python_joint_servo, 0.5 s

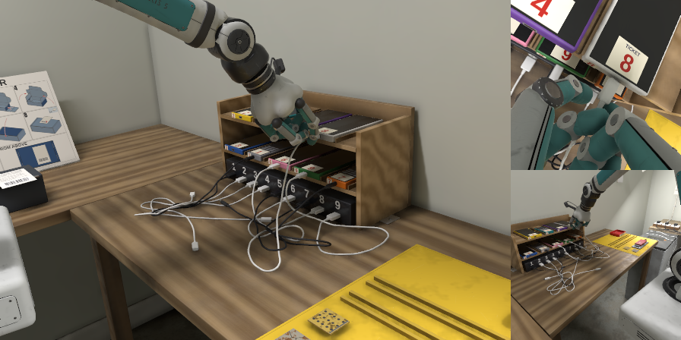R joints 2 14 106 3 26 97, 697 -19 174, 57 0 -82, -17 -98 -12, 14, tips 0 -19 146, -21 7 90, 8 11 146, 13 3 115, 8 -8 116. Torso joints 549. Base. Camera 165 -794 459, 45 83 -34, 86 -50 -7
arm.servo_j([0.040, 0.241, 1.846, 0.055, 0.449, 1.693])
arm.gripper.move(0.014)
arm.move_thumb(0.000, -0.019, 0.146)
arm.move_index(-0.021, 0.007, 0.090)
arm.move_middle(0.008, 0.011, 0.146)
arm.move_ring(0.013, 0.003, 0.115)
arm.move_little(0.008, -0.008, 0.116)
torso.move(0.549)
base.move(0.000, 0.000, 0.000)

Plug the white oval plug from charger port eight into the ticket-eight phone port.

arm.gripper.move(0.023)
arm.move_thumb(0.000, -0.028, 0.148)
arm.move_index(-0.020, 0.007, 0.093)
arm.move_middle(0.011, 0.015, 0.146)
arm.move_ring(0.012, -0.002, 0.110)
arm.move_little(0.011, -0.004, 0.112)
